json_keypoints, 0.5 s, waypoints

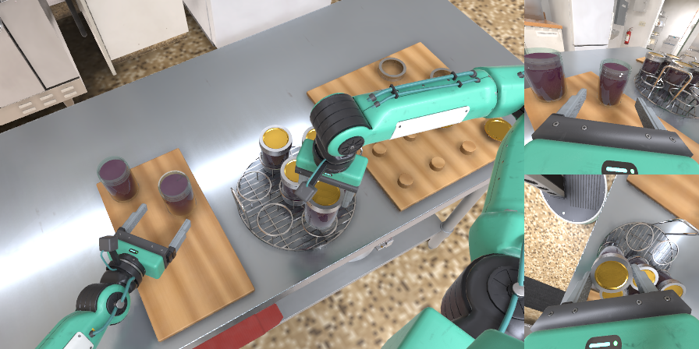R 374 -331 164, 0 0 -100, 95 32 0, 72. L 616 -114 67, 33 -91 -24, -94 -34 0, 92. Base. Camera 194 31 882, 35 -38 -86, -75 -66 -2
{"right": {"points": [374.2, -330.6, 283.9, 330.7, -345.1, 163.8, 418.2, -315.9, 164.0]}, "left": {"points": [576.4, -4.5, 95.1, 563.1, -133.2, 66.7, 668.8, -95.1, 66.6]}, "base": [0.0, 0.0, 0.000]}

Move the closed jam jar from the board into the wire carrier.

{"right": {"points": [374.3, -331.1, 234.3, 335.2, -344.2, 114.2, 413.5, -318.0, 114.3]}, "left": {"points": [576.3, -4.2, 95.2, 563.0, -132.9, 66.8, 668.7, -94.8, 66.7]}, "base": [0.0, -0.1, 0.000]}
